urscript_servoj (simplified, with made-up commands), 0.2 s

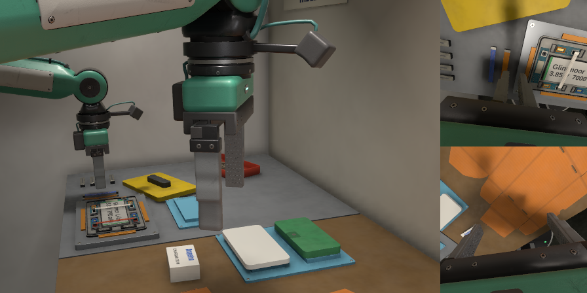R joints 41 10 -63 87 40 -98 60, 530 10 194, 0 0 -100, 0 -100 0, 110. L joints -38 5 30 111 22 -78 2, 160 459 46, 1 0 -100, 47 -88 0, 16. Torso joints 824. Base. Camera 622 -423 353, -21 95 -24, 98 21 -3
right: servoj([0.7081, 0.1804, -1.0959, 1.5099, 0.7018, -1.7024, 1.0543])
right: rq_move(0)
left: servoj([-0.6712, 0.0884, 0.5153, 1.9412, 0.3852, -1.3699, 0.0431])
left: rq_move(218)
set_torso([0.824])
set_base([0.000, 0.000, 0.0000])

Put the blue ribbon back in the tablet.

right: servoj([0.7079, 0.1802, -1.0960, 1.5084, 0.7019, -1.7012, 1.0534])
left: servoj([-0.7026, 0.1146, 0.5632, 1.8937, 0.4480, -1.3268, -0.0026])
set_base([0.000, 0.000, 0.0002])
